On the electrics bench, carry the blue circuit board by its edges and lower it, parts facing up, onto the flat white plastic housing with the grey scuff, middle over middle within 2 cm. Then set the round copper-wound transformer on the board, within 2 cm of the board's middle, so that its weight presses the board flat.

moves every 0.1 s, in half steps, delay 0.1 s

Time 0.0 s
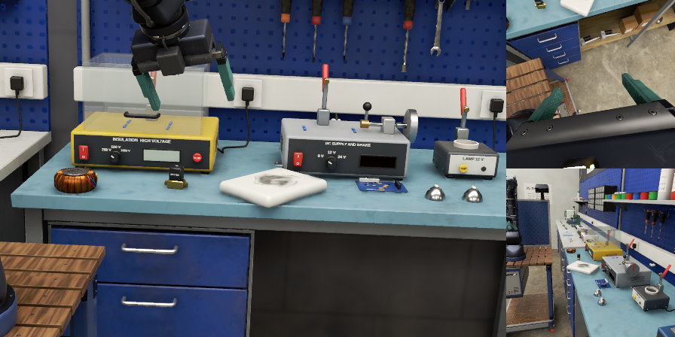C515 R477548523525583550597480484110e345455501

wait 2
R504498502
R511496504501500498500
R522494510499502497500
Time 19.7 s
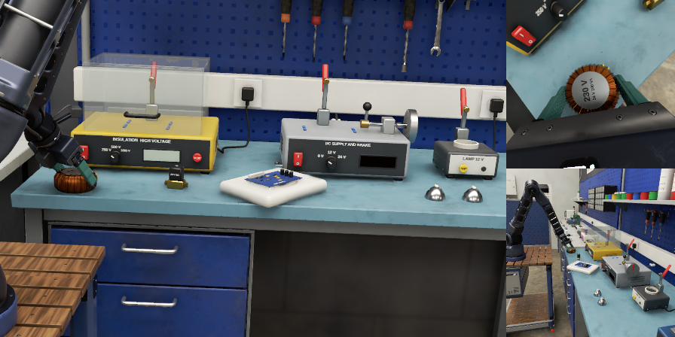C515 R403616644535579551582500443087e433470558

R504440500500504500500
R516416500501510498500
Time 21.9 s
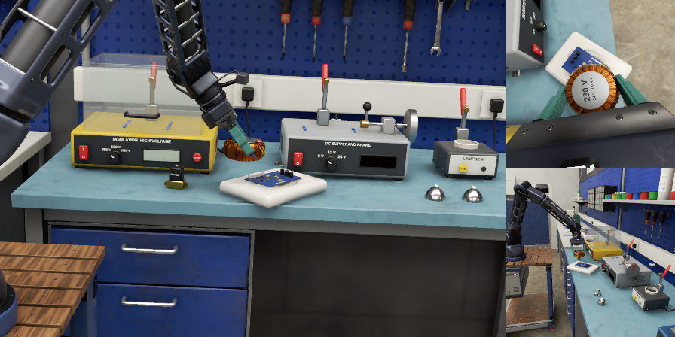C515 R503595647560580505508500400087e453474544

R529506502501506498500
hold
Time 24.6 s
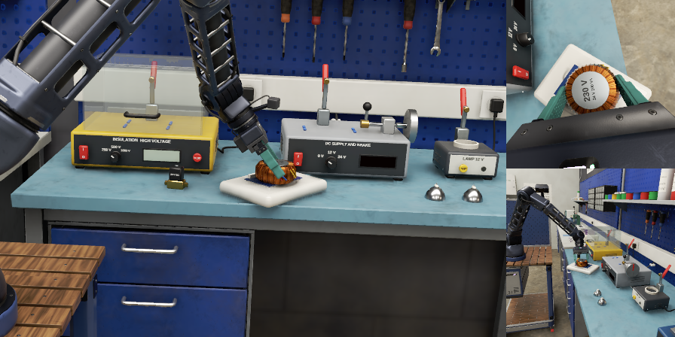C515 R520608648561579502504500400087e464484550

hold
hold
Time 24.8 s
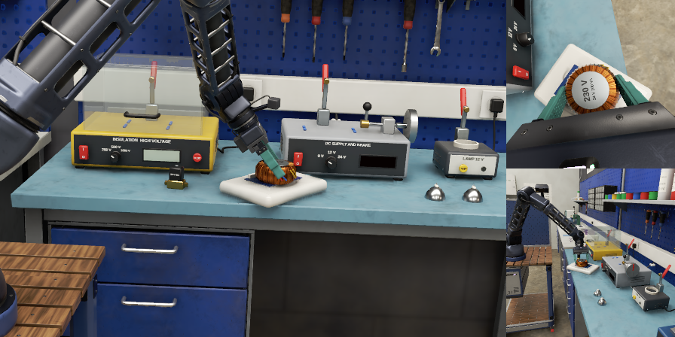C515 R520608648561579502504500400087e464484550

hold
hold
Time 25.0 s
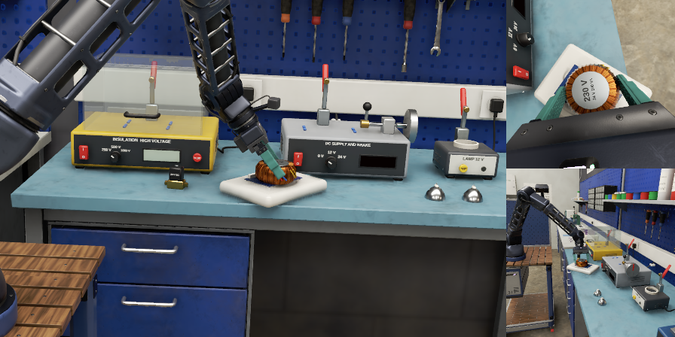C515 R520608649561579502504500400103e464484550

hold
R498496499
R494480499
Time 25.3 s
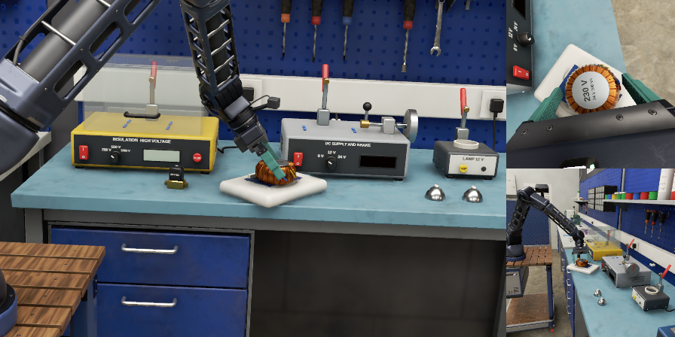C515 R520608649561579502504500400110e464484550

R487460500
R476434498e472468476
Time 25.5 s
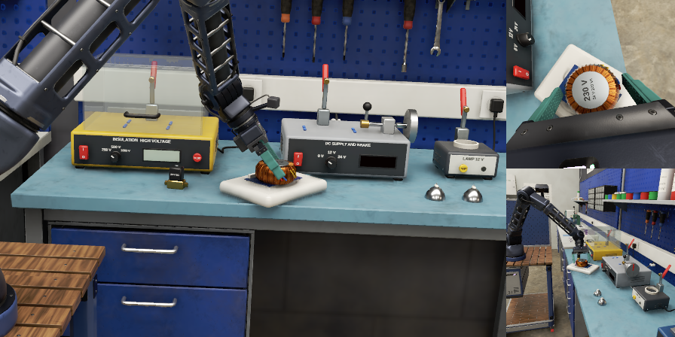C515 R519607648562579502504500400110e464484550

R464416499e462458470
R454406497e452454467
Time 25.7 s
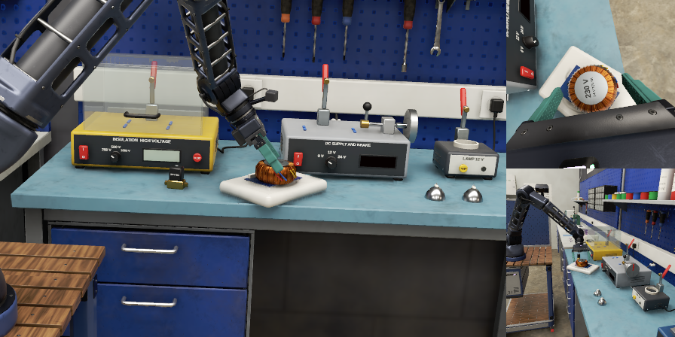C515 R518602648562579502504500400110e461481548

R451410498e448454470
R455426498e454462475
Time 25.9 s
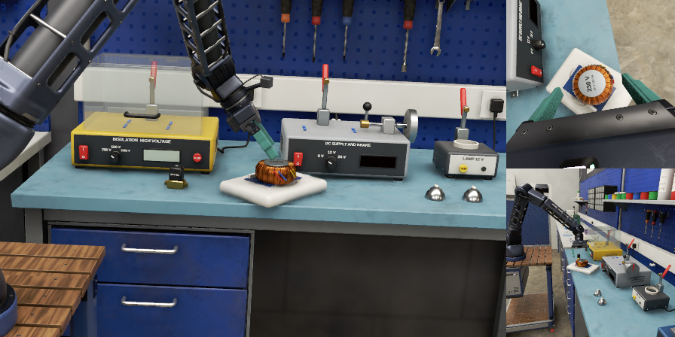C515 R514594648562579502504500400110e457477545

R464444499e466472484
R478468499e480484491
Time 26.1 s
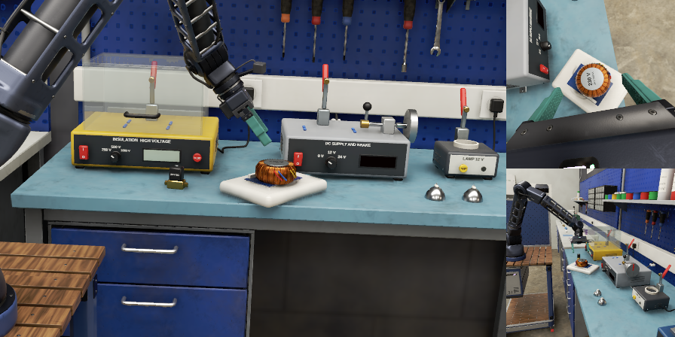C515 R510587648562579502504500400110e453473543

Re491494495
hold
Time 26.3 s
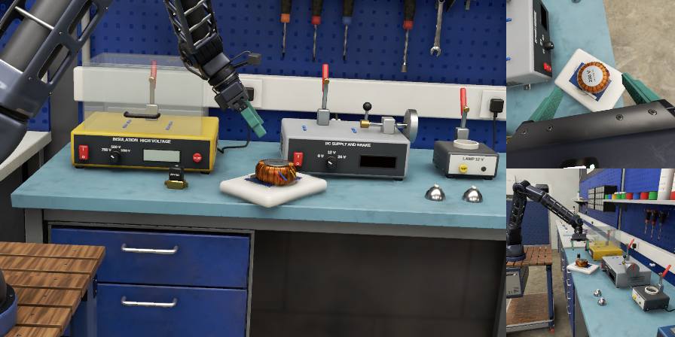C515 R507583648562579502504500400110e451472542

hold
hold
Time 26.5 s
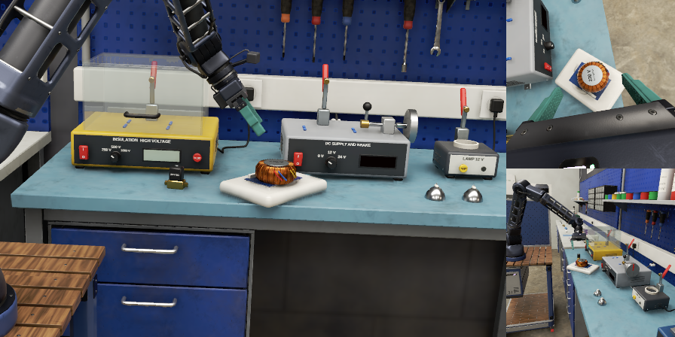C515 R507583648562579502504500400110e450471542

hold
hold
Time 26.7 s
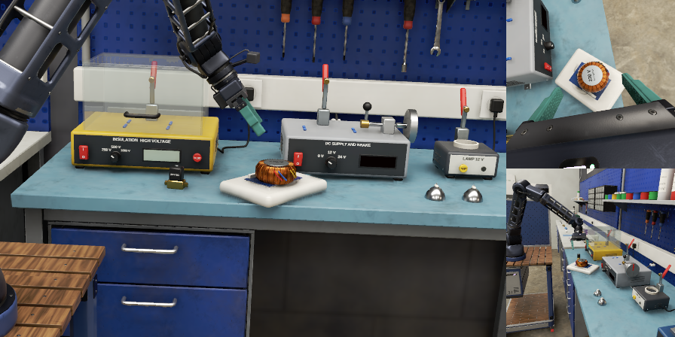C515 R507583648562579502504500400110e450471542

hold
hold
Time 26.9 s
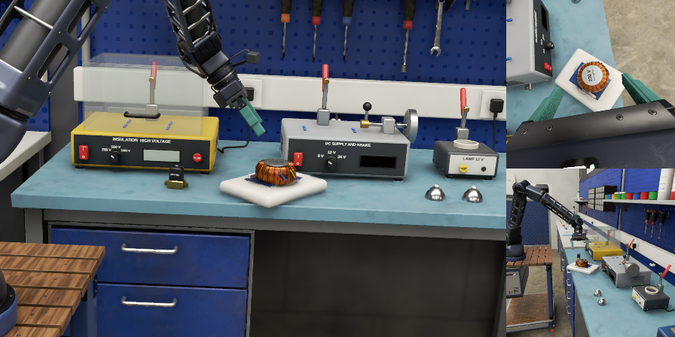C515 R507583648562579502504500400110e450472542

hold
hold
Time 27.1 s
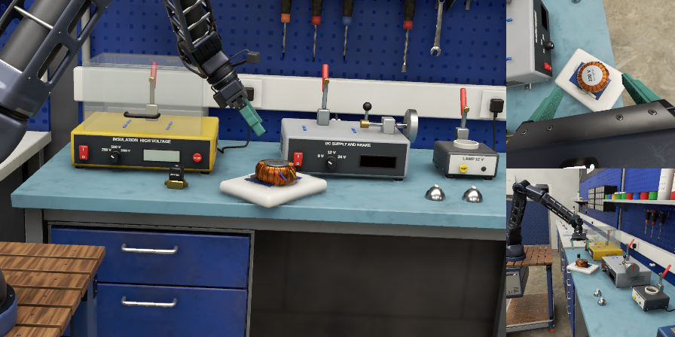C515 R507583648562579502504500400110e450472542

R500500500
done
